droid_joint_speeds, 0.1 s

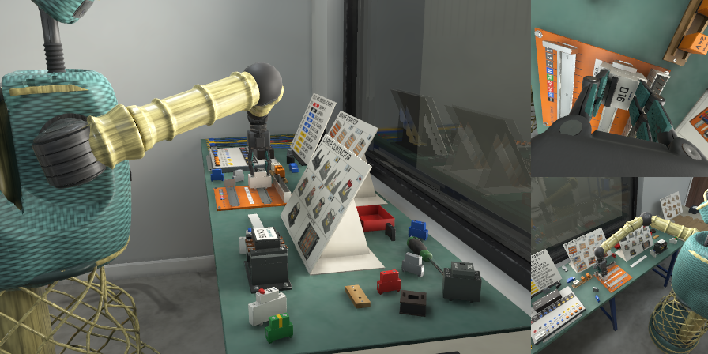R joints 104 -12 70 72 112 73 -2, 685 365 84, -1 0 -100, 98 -18 -1, 44. Torso joints 621. Base. Camera 147 -1382 565, 29 92 -27, 95 -31 -3

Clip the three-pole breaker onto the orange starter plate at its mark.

[-0.06, -0.03, -0.04, -0.04, -0.03, -0.03, -0.01, 0.70, -0.001, 0.000, 0.000, 0.00]
